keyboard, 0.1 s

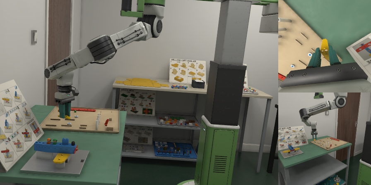R -348 439 1478, 3 100 2, -49 3 -87, 28. Base. Camera 528, 1 20 98, 100 -7 0

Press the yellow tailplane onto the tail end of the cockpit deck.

> a4 r3 s27 e5 x28
